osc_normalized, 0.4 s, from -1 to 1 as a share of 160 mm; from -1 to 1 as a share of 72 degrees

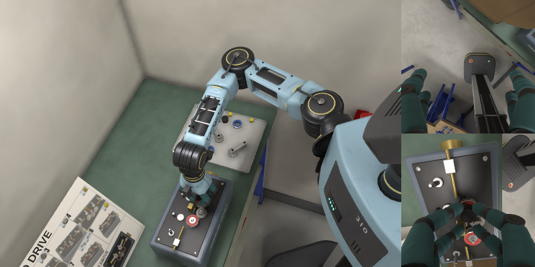R 402 -252 1015, 0 0 -100, -72 69 0, 11, tips 19 -14 131, 19 14 131, -19 14 131, -19 -14 131. L 378 162 1217, 0 0 -100, 0 -100 0, 112, tips 19 66 131, 19 -66 131, -19 -66 131, -19 66 131. Base. Camera 419 207 1978, -7 -57 -82, -96 25 -10

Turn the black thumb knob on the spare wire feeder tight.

[0.002, 0.001, 0.002, 0.003, -0.001, 0.638, 0.80, 0.000, 0.000, 0.000, 0.000, 0.000, 0.000, 0.000, 0.000, 0.000, 0.000, 0.000, 0.000, 0.000, 0.000, 0.000, 0.000, 0.000, 0.000, -1.00, 0.000, 0.000, 0.000, 0.000, 0.000, 0.000, 0.000, 0.000, 0.000, 0.000, 0.000, 0.000, 0.000, 0.000, 0.000]
